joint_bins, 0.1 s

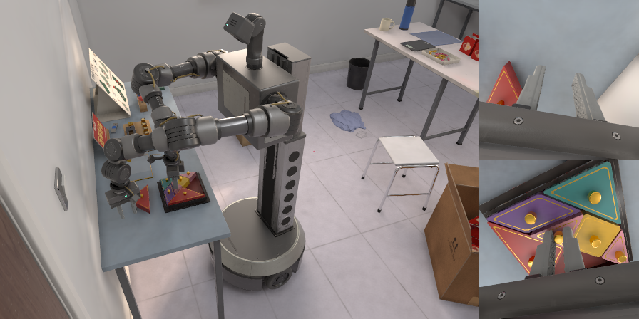R joints 99 -7 -116 97 -62 6 33, 438 26 57, 0 0 -100, -34 -94 1, 12. L joints 98 -2 -130 51 -62 31 63, 660 120 88, 0 0 -100, 100 9 0, 37. Torso joints 669. Base. Camera 742 1127 1096, -38 -68 -63, -87 49 0

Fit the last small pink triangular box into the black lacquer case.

127 128 128 127 128 127 128 0 128 128 128 128 128 128 128 85 128 128 128 128
